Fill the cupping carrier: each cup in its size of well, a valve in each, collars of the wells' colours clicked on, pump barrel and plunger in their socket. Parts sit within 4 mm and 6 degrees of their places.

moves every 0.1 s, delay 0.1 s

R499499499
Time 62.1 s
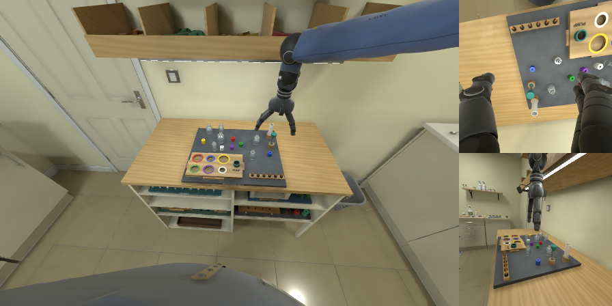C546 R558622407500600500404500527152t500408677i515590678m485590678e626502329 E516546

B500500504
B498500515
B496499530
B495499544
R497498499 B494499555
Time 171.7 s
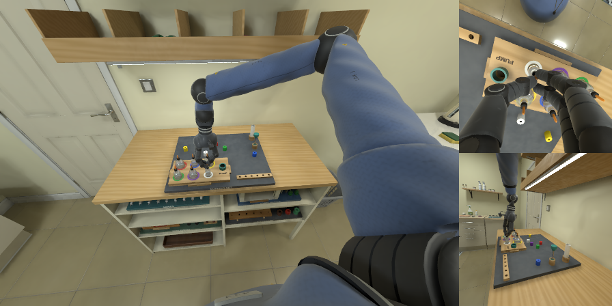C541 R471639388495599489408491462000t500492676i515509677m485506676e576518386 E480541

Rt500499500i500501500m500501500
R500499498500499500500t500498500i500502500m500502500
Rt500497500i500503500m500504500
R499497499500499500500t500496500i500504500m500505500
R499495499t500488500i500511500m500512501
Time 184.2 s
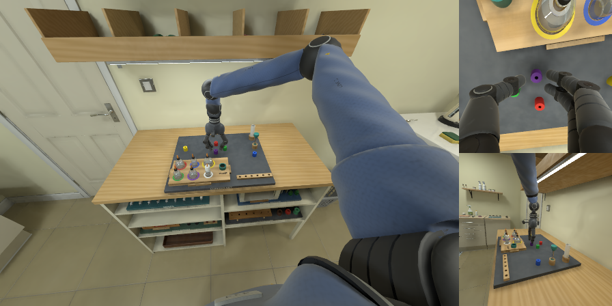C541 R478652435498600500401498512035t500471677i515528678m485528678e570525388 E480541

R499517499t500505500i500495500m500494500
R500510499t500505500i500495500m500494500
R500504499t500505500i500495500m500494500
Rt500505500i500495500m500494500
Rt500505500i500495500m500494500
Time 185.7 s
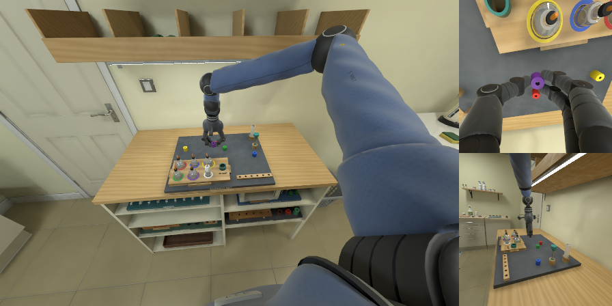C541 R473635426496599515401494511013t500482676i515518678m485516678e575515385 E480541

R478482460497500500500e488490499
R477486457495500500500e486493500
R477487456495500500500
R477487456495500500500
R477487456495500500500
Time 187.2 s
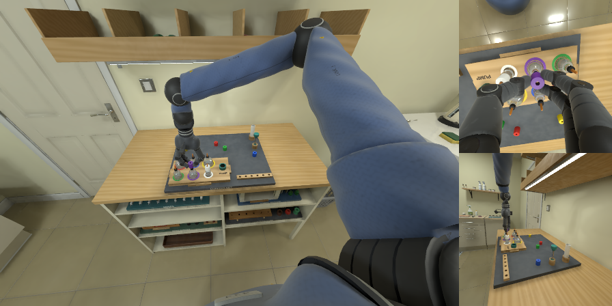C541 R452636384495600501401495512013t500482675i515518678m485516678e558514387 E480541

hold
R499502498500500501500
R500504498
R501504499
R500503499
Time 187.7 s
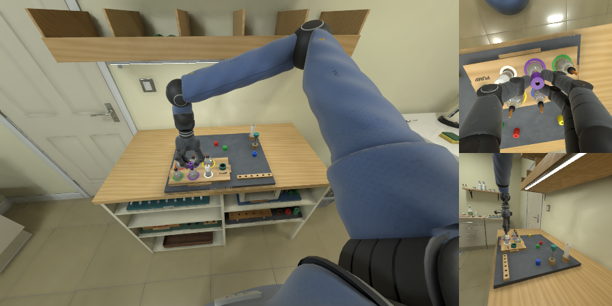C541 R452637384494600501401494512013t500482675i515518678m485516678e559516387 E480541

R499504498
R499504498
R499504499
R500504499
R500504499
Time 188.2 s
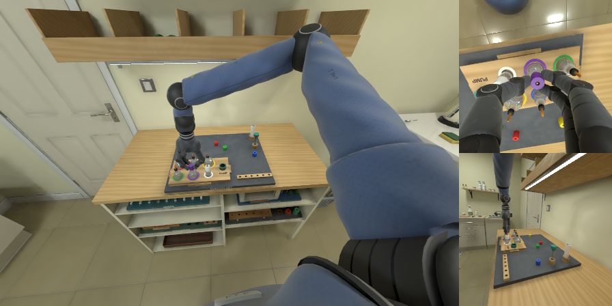C541 R452640384494600501401494512013t500482675i515518678m485516678e558518388 E480541

R499504498
R499504498
R499504499
R500504499501500501500
R500504498
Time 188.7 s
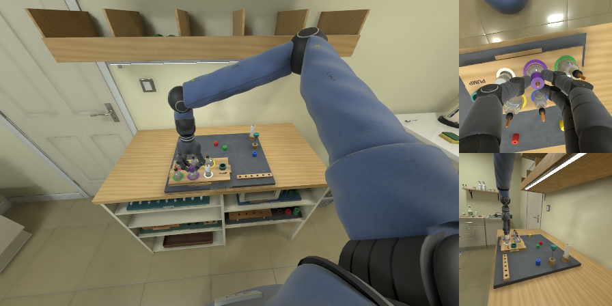C541 R453644384494600501401494512013t500482675i515518678m485516678e558520388 E480541

R500503499500500500500
R499504499
R499506499
R499508499
R500510499e497505501
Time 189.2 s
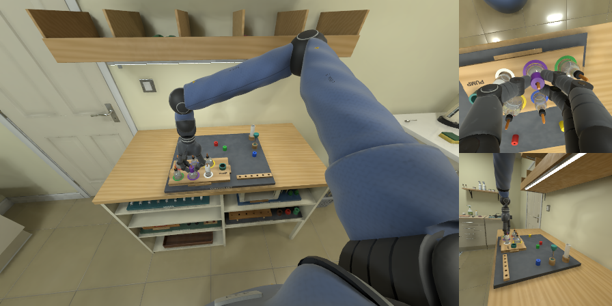C541 R452644384494600501401493512013t500482675i515518677m485516678e558521389 E480541

R500512499
hold
R499499499500500500500
hold
hold
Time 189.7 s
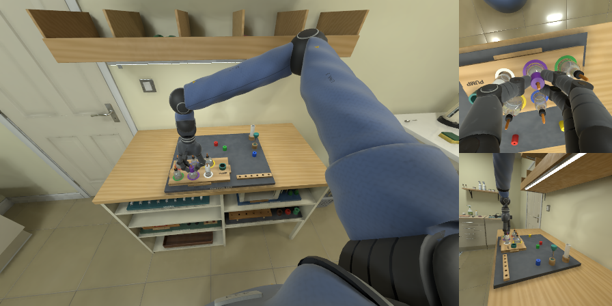C541 R452644384493600501401493512013t500482675i515518677m485516678e558520388 E480541

hold
hold
hold
R499499499
hold
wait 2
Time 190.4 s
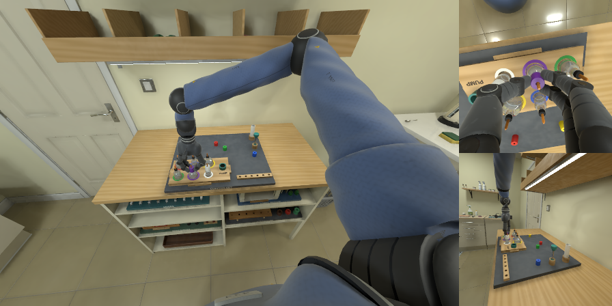C541 R452644384493600501401493512013t500482675i515518677m485517678e558520388 E480541

hold
hold
R499498499
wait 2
R500499498
Rt500519492i500485495m500484494
R500500498t500505498i500495499m500495499
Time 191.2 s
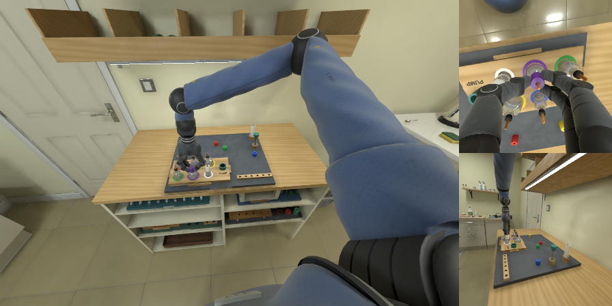C541 R452644384493600501401493512014t500482675i515519677m485517678e558520388 E480541

R500501498t500499500i500501500m500501500
R500501499500499499500t500498500i500502500m500502500
Rt500497500i500503500m500503500
R500500499500499500500t500496500i500504500m500505500
R500497498t500490501i500509500m500512500
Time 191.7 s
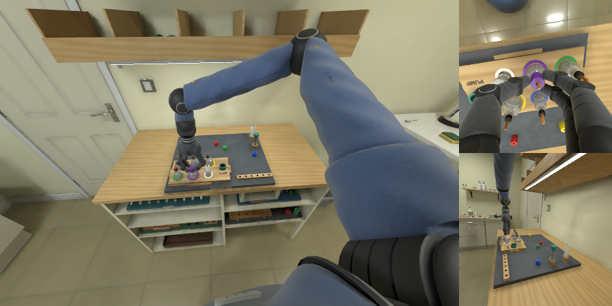C541 R452644384494600501401494511022t500478676i515523678m485521678e558520388 E480541

R499487499t500492501m500509500
R498476502i500504500
R494466512
R490464522e494480494
R484475535502500499500
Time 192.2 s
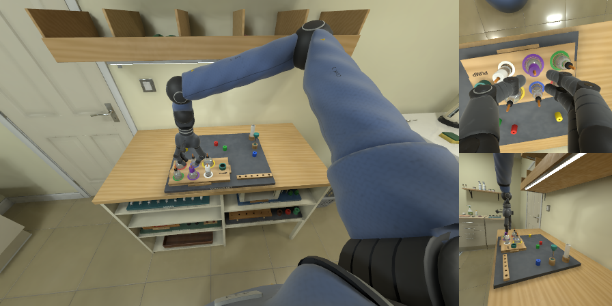C541 R450631390493600501401493510037t500470676i515529678m485530678e558513386 E480541

R480490544505500499500
R479503547506501499500e473505502
R480510547505501499500t500499500e471507502
R480513547505500499500e471511502
R481516546506500499500e470514502
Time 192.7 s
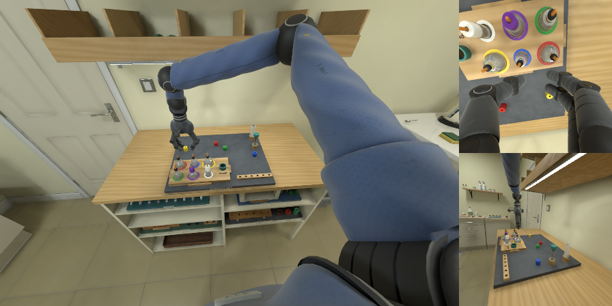C541 R439633416496600508401495511038t500469676i515529678m485530678e544513386 E480541

R480518545507501500500e469516502
R481520544506501500500e468519502
R483525541499501499500
R486527535493500499500
R490526522491500499500
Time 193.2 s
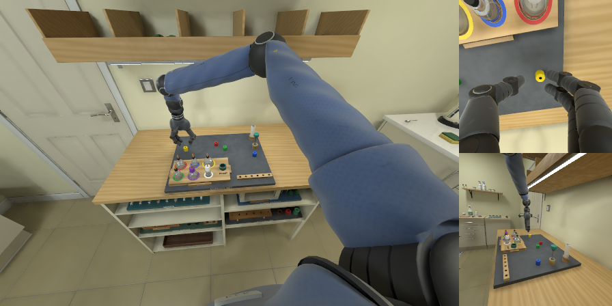C541 R430647441498600505401497512038t500469676i515529678m485530678e525525386 E480541

R495519509492500500500
R499509501
hold
hold
hold
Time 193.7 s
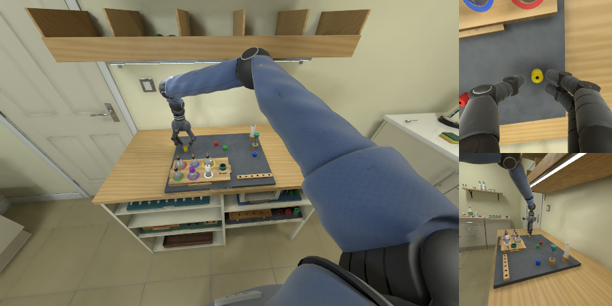C541 R429651442498600500401498512038t500469676i515529678m485530678e520531386 E480541

hold
hold
R499500499
R500500499
hold
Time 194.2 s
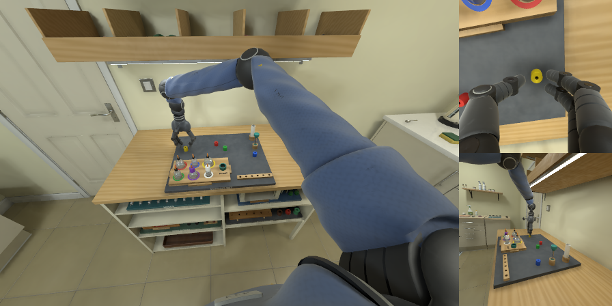C541 R429651442498600500401498512038t500469676i515529678m485530678e520531386 E480541

hold
R499500499t500501500m500499500
R499508499t500505500i500495500m500494500
R498515499
R499515499t500505500i500495500m500494500
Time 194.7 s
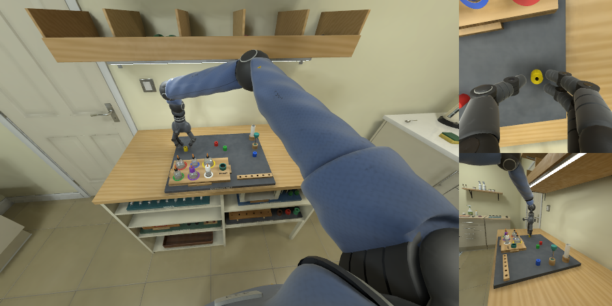C541 R429656442498600500401498512029t500473676i515525678m485525678e519534386 E480541

R500510499t500505500i500495500m500494500
R500503498500500500500t500505500i500495500m500494500
Rt500505500i500495500m500494500
Rt500505500i500495500m500494500
Rt500499500i500495500m500499499
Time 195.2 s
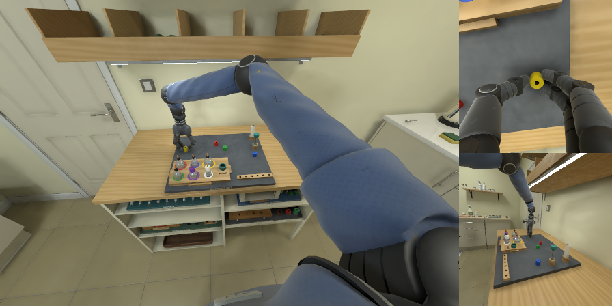C541 R429658442498600500401498512018t500479677i515520678m485518679e519536387 E480541

Rt500501500i500499500m500498499
R500497499t500512495i500493497m500490496
R503490496t500523490i500486494m500483494e499494499
R507482492t500521491
R516475484m500484494
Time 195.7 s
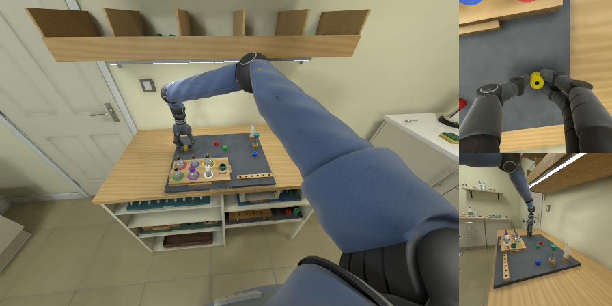C541 R431653440498600500401498512014t500481676i515518678m485517678e521532386 E480541

R525472476i500486494
R531470473t500520491i500485494m500483493
R533471470t500523490i500483493m500481492e544481501
R533472470499500501500t500525488i500481492m500479491e543480499
R532472470t500526487i500480491m500478490
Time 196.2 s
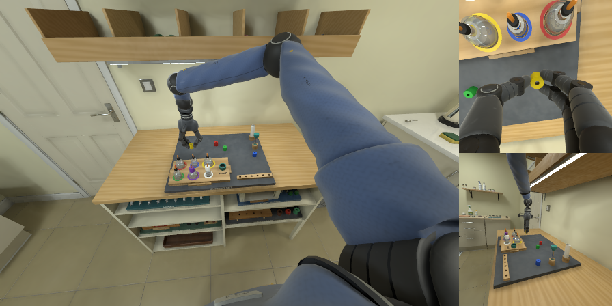C541 R447639427496600501401496512013t500481676i515518678m485517678e546519388 E480541

R532472470t500526487
R532471470
R533473469499500500500e539486493
R532478470e539488492
R527499475e529500496
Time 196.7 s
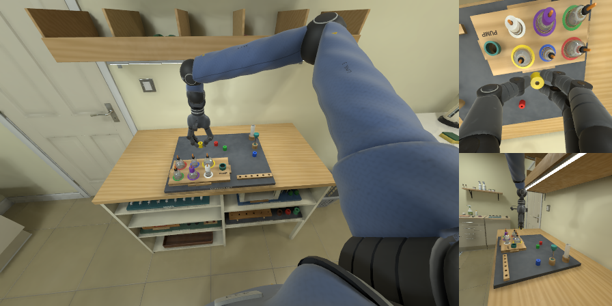C541 R466625410495600501401495512013t500481676i515517677m485516678e570510384 E480541

R518520482
R508526491
R502520497
R500510498500500500500
hold
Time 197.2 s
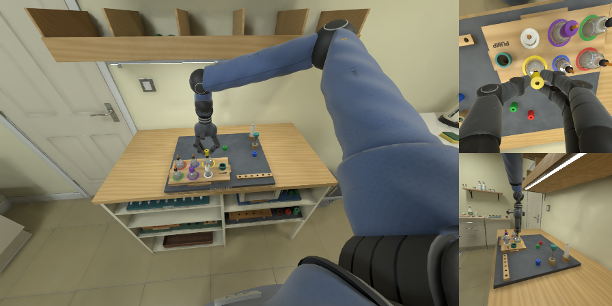C541 R470635406496600500401496512013t500481676i515517677m485516678e574515385 E480541

hold
hold
R499499499
hold
hold
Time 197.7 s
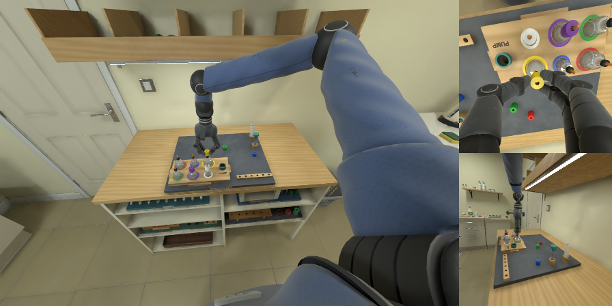C541 R470635406496600500401496512013t500481676i515517677m485516678e574516385 E480541

R499498498
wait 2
R499499499
hold
R499500499
R500502499
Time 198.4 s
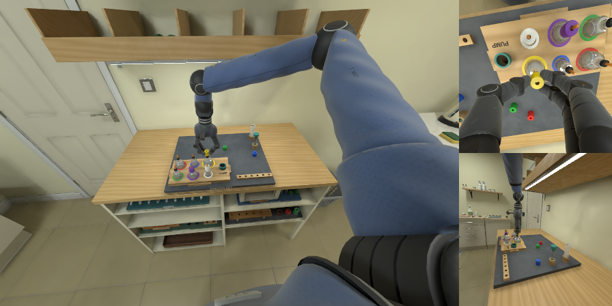C541 R470635406496600500401496512013t500481676i515517677m485516678e574516385 E480541

R500504499499500501500
R500504499
R500504499
R499504498
R499504498
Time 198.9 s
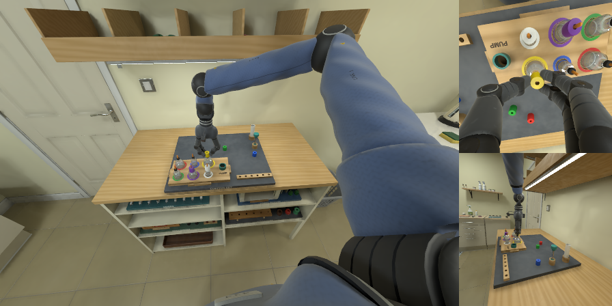C541 R470638406495600499401495512013t500481676i515517677m485516678e575518386 E480541

R499503499
R499503499
R500504498
R500505498e499503501
R499504499
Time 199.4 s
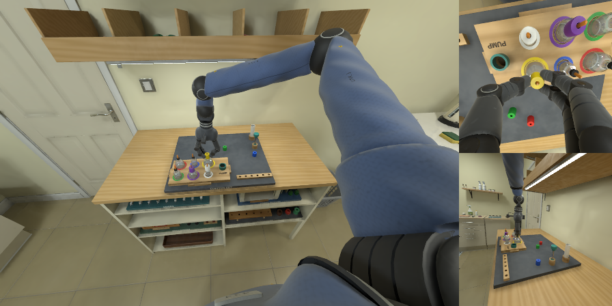C541 R470641406495600499401495512013t500481676i515517677m485516678e574519386 E480541

R499504499
R500504499
R500504499
R499504499
R499505498
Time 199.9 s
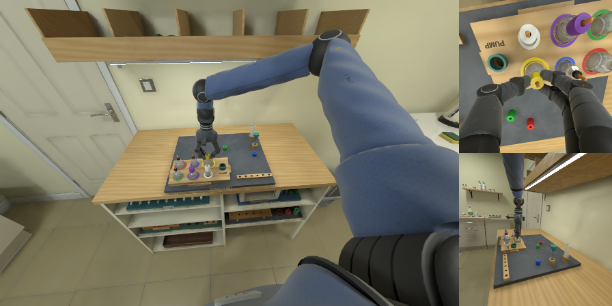C541 R470644407494600499401495512013t500482675i515517677m485516678e574521387 E480541

R500507498
R500509499
R500511499
R499512498
hold
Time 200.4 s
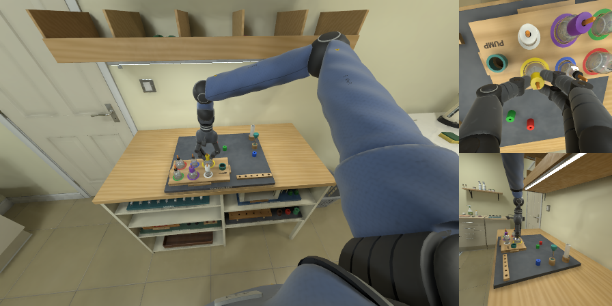C541 R469644407494600500401494512013t500482675i515517676m485516677e573522388 E480541

R499499500500500500500
R500499499
hold
hold
hold
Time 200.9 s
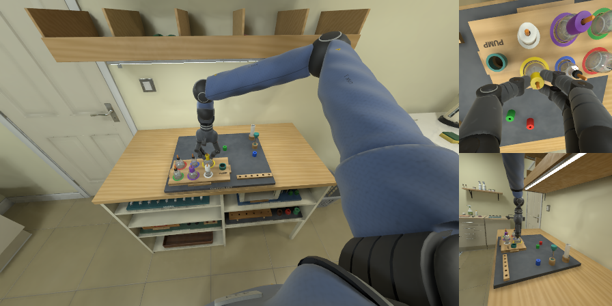C541 R470644407494600500401494512013t500481675i515517677m485516677e574521387 E480541

hold
R500498499
hold
R499499498
hold
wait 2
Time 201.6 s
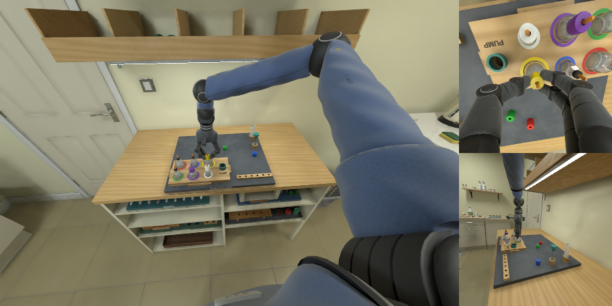C541 R470644407494600499401494512013t500481675i515517677m485516677e574521387 E480541

R500500498t500524489i500482493m500480492
R500501498500499500500t500511496i500492497m500491497
Rt500499500i500501500m500501500
Rt500498500i500502500m500501500
R500500498499499499500t500497500i500502500m500502500
R500498498t500497500i500503500m500503500
R500490500500499500500t500491500i500509500m500511500
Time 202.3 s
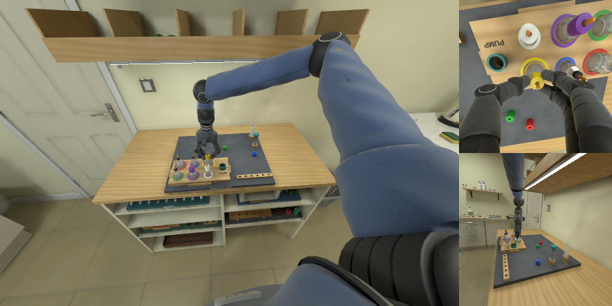C541 R470644406495600498401495511020t500478675i515521677m485520678e574521387 E480541

R502481503t500492501i500509501m500511500
R509478515i500506501m500507500
R517483527
R523496536500501499500i500501500e507498498
R525508540501501498500
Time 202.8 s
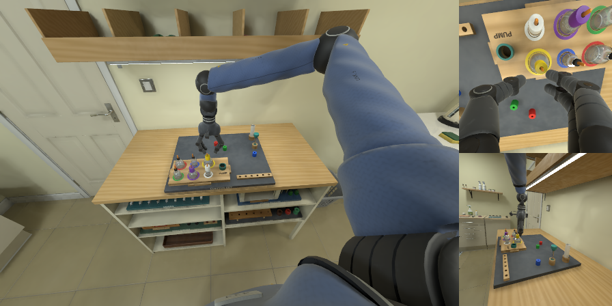C541 R475636416494600499401495510036t500470676i515529678m485529678e579518385 E480541

R524515540501501498500t500499500
R524519539501501498500
R523519536
R521518532501500498500e495512504
R515515523e495509503
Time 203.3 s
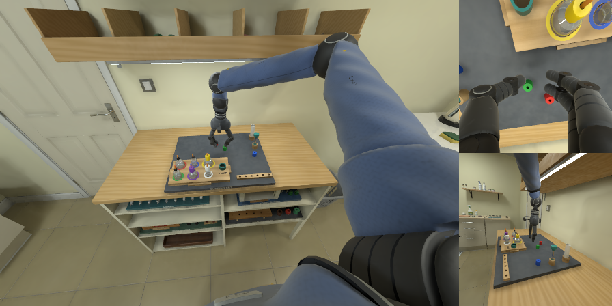C541 R489646437497600498401498512038t500469676i515529678m485529678e579524386 E480541

R508511513e498508502
R503506504
hold
hold
hold
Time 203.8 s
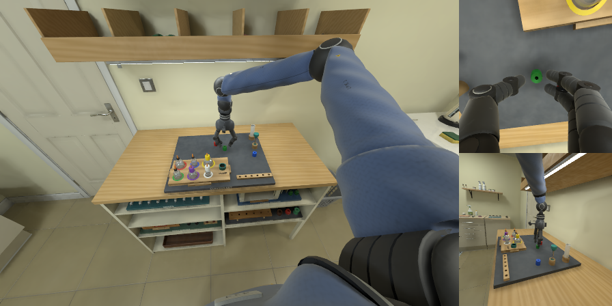C541 R492650443498600499401499511038t500469676i515529678m485529678e578525387 E480541

R500499499
hold
hold
R500498499
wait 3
R499508499501501501500t500504500i500495500m500496500
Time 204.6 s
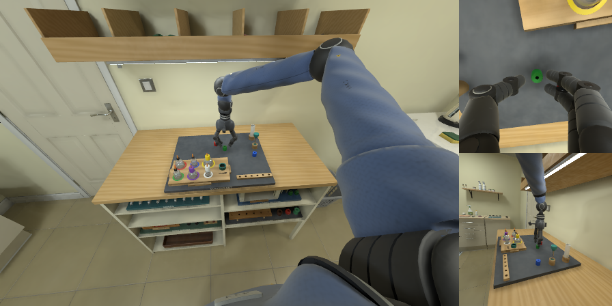C541 R493651443498600499401499511038t500469676i515529678m485529678e578525387 E480541

R499517499
R499516499t500504500m500496500
R498509499501500500500t500504500i500495500m500496500
R499504498t500504500m500496500
Rt500504500i500495500m500496500
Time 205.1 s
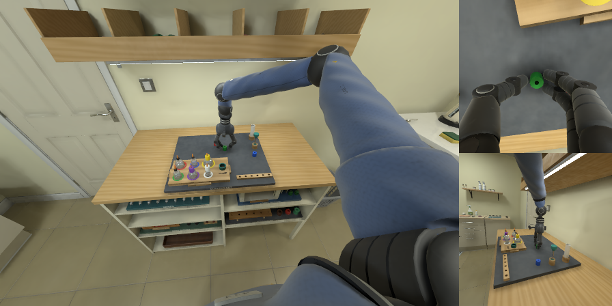C541 R492658443498600500401498512024t500476676i515522678m485523678e579530388 E480541

Rt500504500i500495500m500496500
Rt500504500i500495500m500496500
Rt500499500i500495500m500496500
R499497498t500504499i500497499m500497499
R495490494t500516494i500490496m500490496
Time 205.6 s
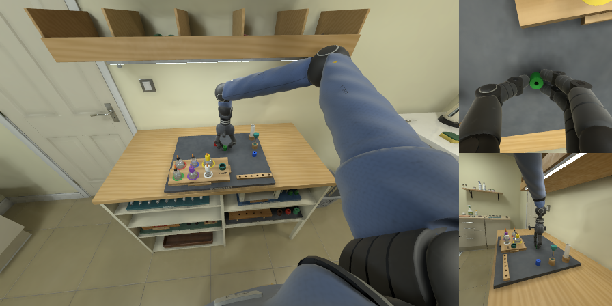C541 R492657443498600500401498512018t500478677i515517678m485519678e579530388 E480541

R489483489t500526488i500483492m500483493
R480478479t500527486i500480491m500480491e493489499
R471475470t500526487i500479491m500478491e489486499
R466473466500500500500t500525488e487489500
R465475464e486490500
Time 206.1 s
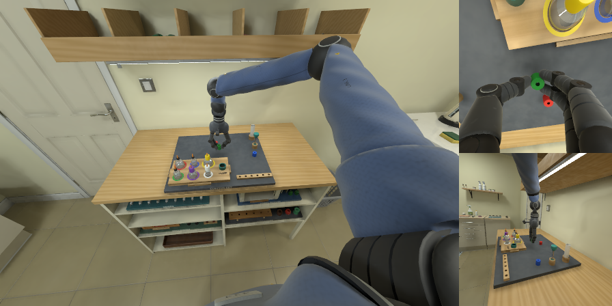C541 R480646431497600501401497512013t500482675i515516677m485519678e575523387 E480541

R465477464499500501500e483490500
R464476464e481489500
R465476464e480490500
R465476464e478490500
R465476464e477489499
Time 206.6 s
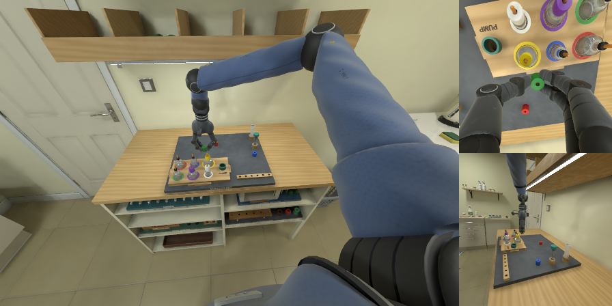C541 R459632410496600501401496512013t500482675i515516677m485519678e565516386 E480541

R464476464500500501500e476491499
R464478463e474487497
R464479463e468475492
R463485462e466478492
R463494462e468493497
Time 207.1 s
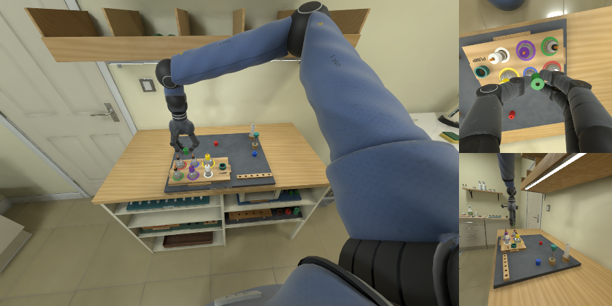C541 R442622392496600501401495513013t500482675i515516677m485519678e548504383 E480541

R470513470e473510503
R480529481e479521506
R490530490e490522507
R497522496500500501500e496516505
R500510498
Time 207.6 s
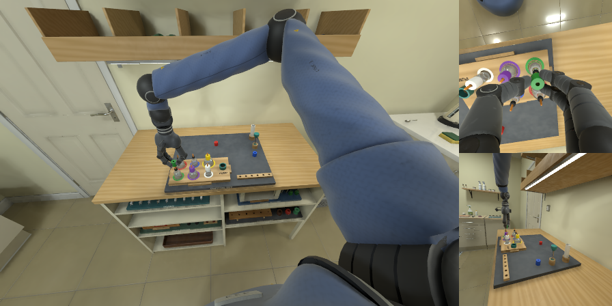C541 R432634382495600501401495513013t500482675i515516677m485519678e538511384 E480541

R500502498
hold
hold
R499500499
R499501498
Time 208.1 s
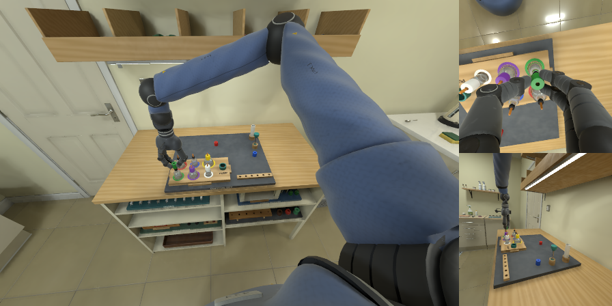C541 R432635383495600501401495513013t500482675i515516677m485519678e538512385 E480541

R500503498
R500504497
R500504497
R499504498
R499504499
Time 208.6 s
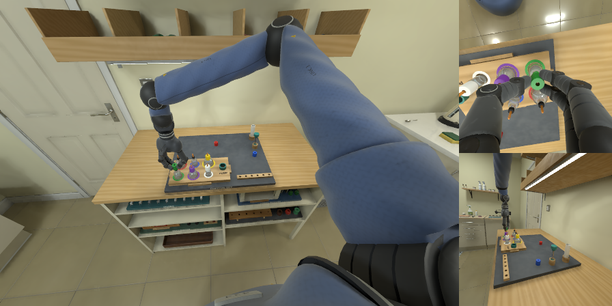C541 R432638382495600501401495513013t500482675i515516677m485519678e538514386 E480541

R499504499
R500504499t500524489m500477490
R500504498
R499504498
R499504499
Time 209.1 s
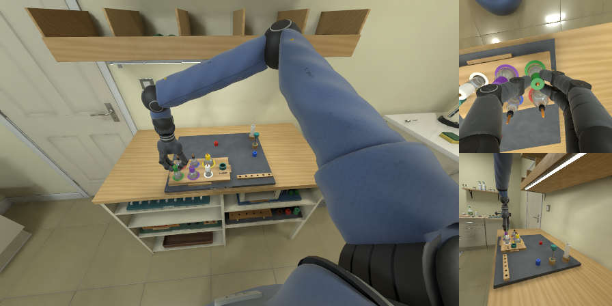C541 R432641382495600501401495513013t500482675i515516677m485518677e537515386 E480541

R499504499
R500504499
R500504499
R500504498
R499505498
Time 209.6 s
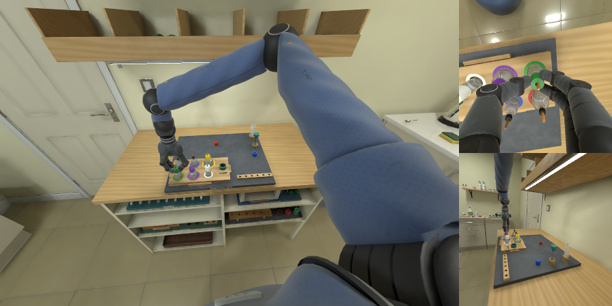C541 R432643382495600501401495513013t500482675i515515677m485518677e537517387 E480541

R499507499
R500509499
R500511499
R500511499t500526488m500480492
R500512498
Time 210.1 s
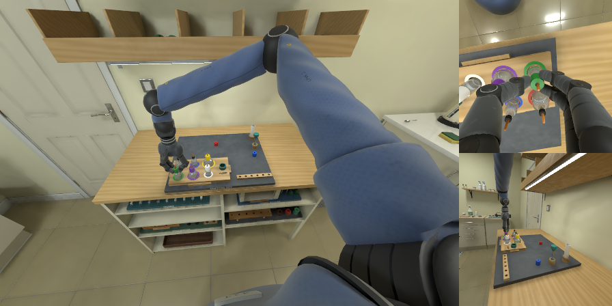C541 R432644383494600501401494513012t500482675i515515677m485518677e536518388 E480541

hold
R499499499
hold
hold
hold
